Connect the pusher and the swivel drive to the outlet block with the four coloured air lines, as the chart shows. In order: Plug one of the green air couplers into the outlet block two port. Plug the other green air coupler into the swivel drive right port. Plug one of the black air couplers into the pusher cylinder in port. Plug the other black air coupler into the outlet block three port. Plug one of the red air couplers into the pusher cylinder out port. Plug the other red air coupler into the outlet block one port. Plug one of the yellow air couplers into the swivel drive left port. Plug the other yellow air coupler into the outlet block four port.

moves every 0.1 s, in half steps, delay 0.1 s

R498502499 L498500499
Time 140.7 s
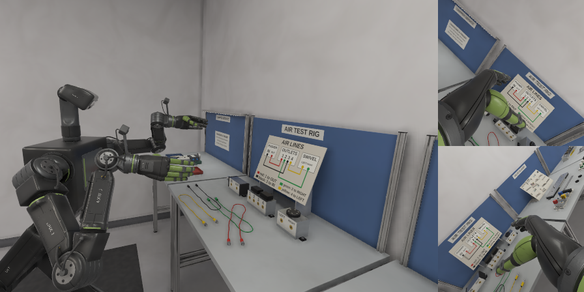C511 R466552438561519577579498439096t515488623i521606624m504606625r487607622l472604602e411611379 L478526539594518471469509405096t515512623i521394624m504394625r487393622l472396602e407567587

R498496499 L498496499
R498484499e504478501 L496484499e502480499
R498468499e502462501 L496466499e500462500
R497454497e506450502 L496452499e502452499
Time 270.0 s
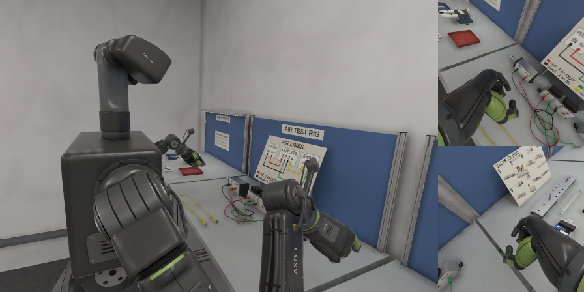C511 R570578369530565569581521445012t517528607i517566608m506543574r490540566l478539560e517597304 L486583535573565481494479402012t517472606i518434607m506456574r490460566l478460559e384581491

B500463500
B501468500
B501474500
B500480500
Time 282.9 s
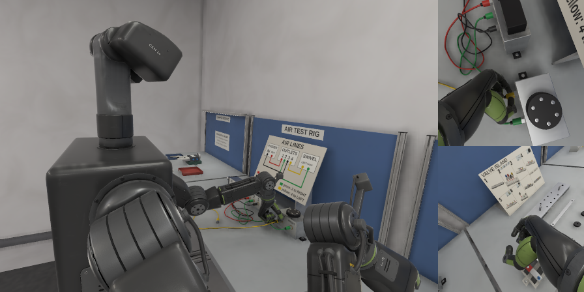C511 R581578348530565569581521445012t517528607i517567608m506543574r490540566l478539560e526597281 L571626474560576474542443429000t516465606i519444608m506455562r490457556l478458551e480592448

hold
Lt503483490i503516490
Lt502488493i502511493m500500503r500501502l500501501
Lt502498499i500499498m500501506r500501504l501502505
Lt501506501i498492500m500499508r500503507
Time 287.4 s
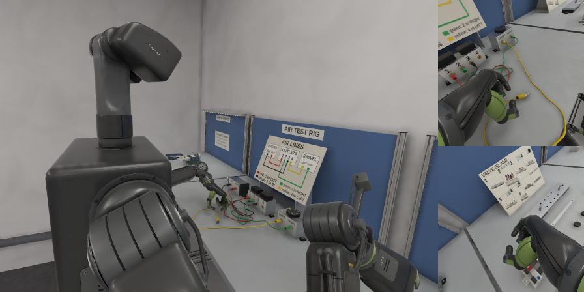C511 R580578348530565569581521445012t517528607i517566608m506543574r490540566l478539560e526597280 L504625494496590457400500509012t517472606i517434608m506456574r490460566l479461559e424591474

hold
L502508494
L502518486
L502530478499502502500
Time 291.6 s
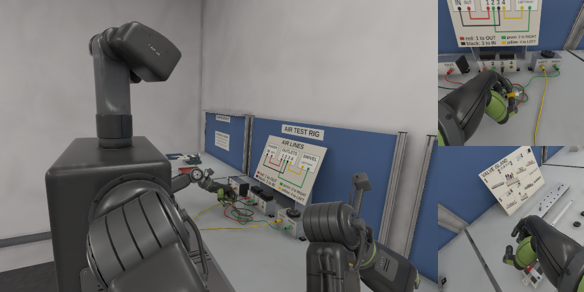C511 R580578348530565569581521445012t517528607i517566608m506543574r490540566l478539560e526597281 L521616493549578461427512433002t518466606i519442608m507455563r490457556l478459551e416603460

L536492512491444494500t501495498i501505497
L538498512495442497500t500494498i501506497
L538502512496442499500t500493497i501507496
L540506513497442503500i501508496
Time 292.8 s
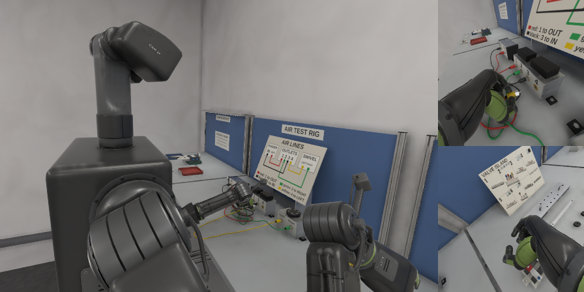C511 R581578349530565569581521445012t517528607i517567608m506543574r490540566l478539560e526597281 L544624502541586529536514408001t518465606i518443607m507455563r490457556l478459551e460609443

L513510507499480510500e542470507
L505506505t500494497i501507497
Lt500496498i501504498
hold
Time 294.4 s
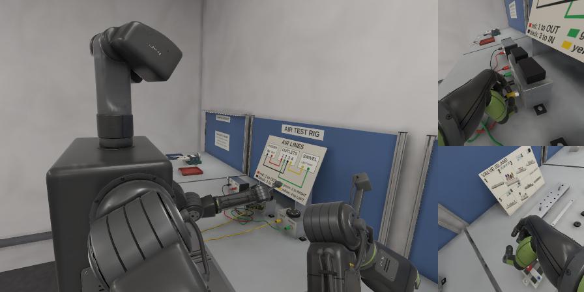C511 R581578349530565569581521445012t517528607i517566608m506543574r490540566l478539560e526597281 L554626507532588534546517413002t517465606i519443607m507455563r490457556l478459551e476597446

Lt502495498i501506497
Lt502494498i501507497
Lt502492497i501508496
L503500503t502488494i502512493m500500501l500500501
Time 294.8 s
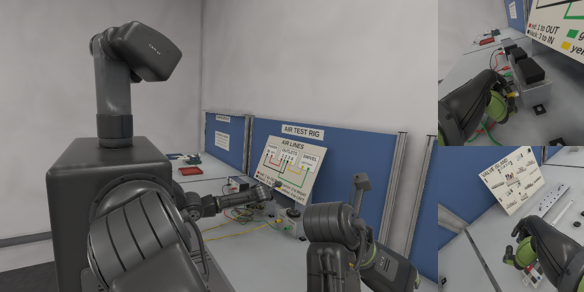C511 R581578349530565570581521445012t517528607i517567608m506543574r490540566l478539560e526597281 L554626507533588535546517413001t518465606i519443607m507455563r490457556l478459551e476597446

L505500503t503482490i504517489
L512498503t503482490
L516498500i501518487l501500500
L518498501i503518488m500500499
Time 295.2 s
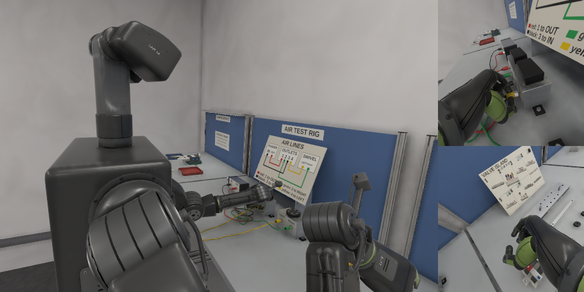C511 R580578349530565570581521445012t517528607i517566608m506543574r490540566l478539560e526597281 L555626507532588535546517413001t516465605i518443608m507455563r490457556l478459551e477596446

L518500503
L519498505
L517494505
L518494503
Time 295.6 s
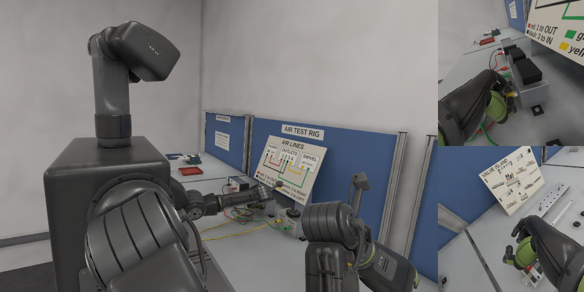C511 R580578348530565570581521445012t517528607i517567608m506543574r490540566l478539560e526597281 L555626507532588535546517413000t516464605i519443608m507455563r490457556l478458551e479595446

L518498501
L516500500
L514500504
L509500505
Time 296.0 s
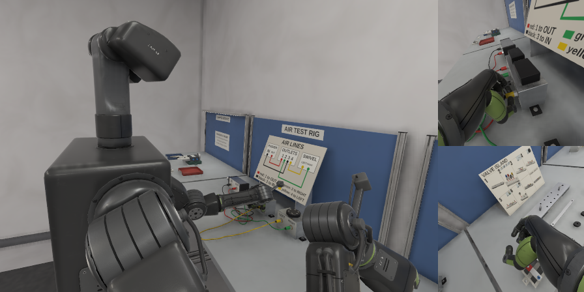C511 R580578349530565570581521445012t517528607i517566608m506543574r490540566l478539560e526597281 L556626507532588535546517413000t516464605i519442608m507455563r490457556l478458551e479594446

L503498503
L499500502
L498500501
hold
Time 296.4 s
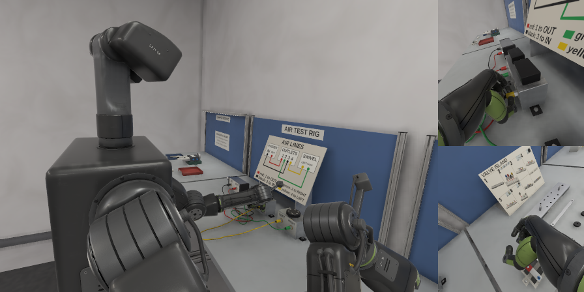C511 R581578348530565569581521445012t517528607i517567608m506543574r490540566l478539560e526597281 L556626507533588535546517413000t517464605i519443608m507455563r490457556l478458551e478595446

hold
Lt504484492i503517489
Lt502493497i501508496
Lt500501500i500499500
L499500502t500503500i500497500
L499500502t500504500i500495500
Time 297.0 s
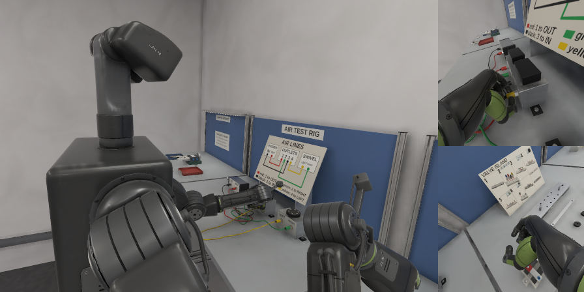C511 R581578348530565569581521445012t517528607i517566608m506543574r490540566l478539560e526597281 L556626507533588534546517413001t517465606i518443608m507455563r490457556l478458551e478596446

Lt500507499i499492499m500501504r500502502l500501502
Lt500506501i499493500m500502507r500501504l500501503
Lt500503501i499496500m500501509l501503504
Lr500501506l501501505
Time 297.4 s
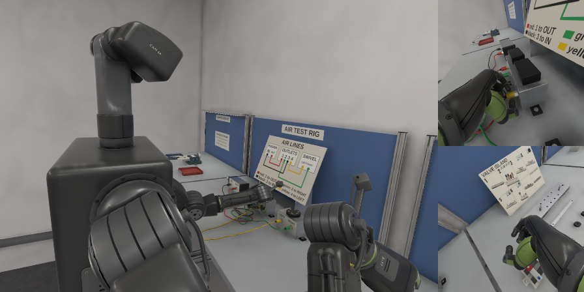C511 R581578349530565569581521445012t517528607i517566608m506543574r490540566l478539560e526597281 L556626507533588534546517413011t517472606i518435607m507456566r490459558l478459553e478596446

L496492499m500499505
L493478496r500501505l500500503
L482456489499502498500r500500502
L470436480495506495500r500500502l500500502
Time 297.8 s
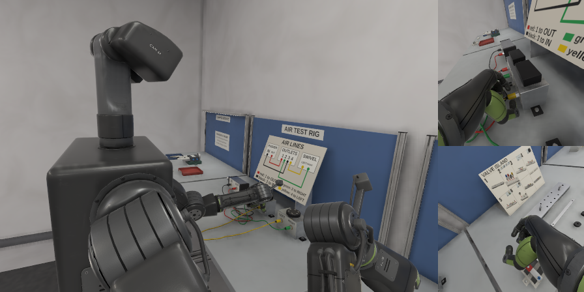C511 R581578349530565569581521445012t517528607i517566608m506543574r490540566l478539560e526597281 L555624507533588534546517413012t517472607i517434608m507456573r490460564l479461558e477596446

L453428475490514489500e448530517
L435428472488522482500
L423428471485528477500
L416424467482530475500
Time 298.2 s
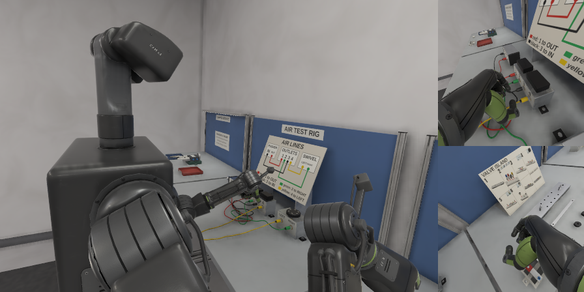C511 R581579349530565570581521445012t517528607i517567608m506543574r490540566l478539560e526597281 L546609501543586526538509408012t517472607i517434608m507456574r490460566l478461560e466603449

L414420465480532474500
L412420464480534474500e434514514
L416422467480534474500
L423428469482530475500
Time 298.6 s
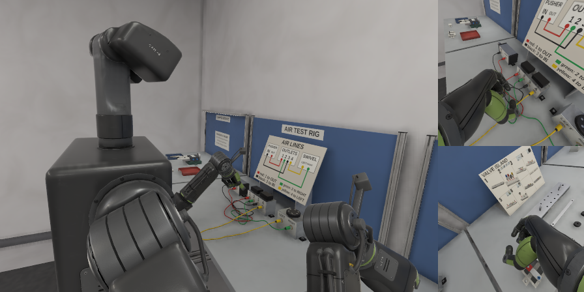C511 R580578349530565570581521445012t517528607i517567608m506543574r490540566l478539560e526597281 L529592492563578503516491402012t517472607i517434608m507456574r490460566l478461560e450608451

L436442475485526479500
L457460484489518487500
L477476492494512492500
L492490498
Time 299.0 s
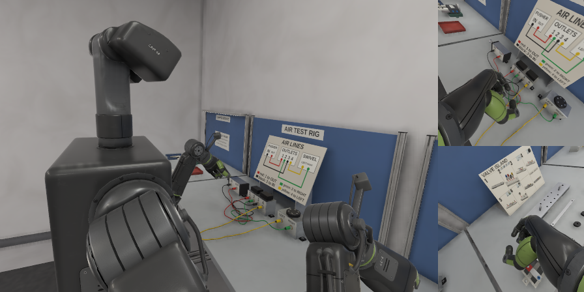C511 R580578348530565570581521445012t517528607i517567608m506543574r490540566l478539560e526597281 L515579485573567483495480402012t517472607i517434608m507456574r490460566l478461560e445609452

hold
hold
hold
hold
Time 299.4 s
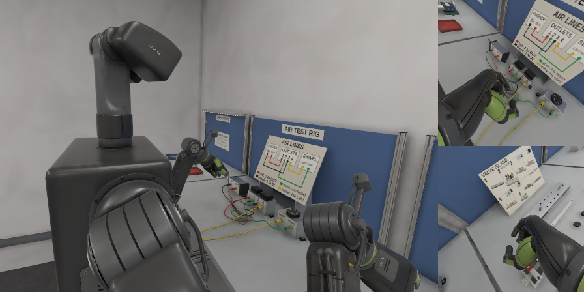C511 R580578348530565569581521445012t517528607i517566608m506543574r490540566l478539560e526597281 L514578485573566481493480402012t517472607i517434608m507456574r490460566l478461560e445609452

hold
hold
hold
hold
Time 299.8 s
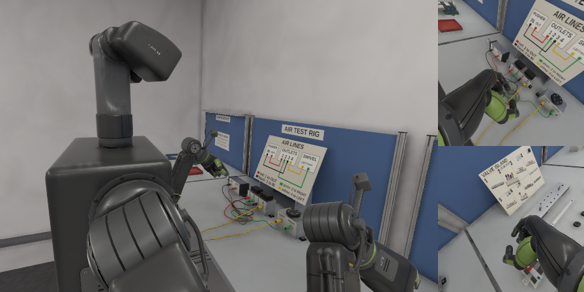C511 R580578348530565569581521445012t517528607i517567608m506543574r490540566l478539560e526597281 L514578485573566481493480402012t517472607i517434608m507456574r490460566l478461560e445609452

hold
hold
hold
hold
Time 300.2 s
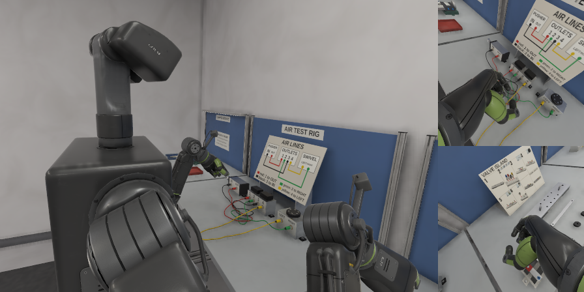C511 R580578348530565569581521445012t517528607i517566608m506543574r490540566l478539560e526597281 L514578485573566481493480402012t517472607i517434608m507456574r490460566l478461560e445609452

done
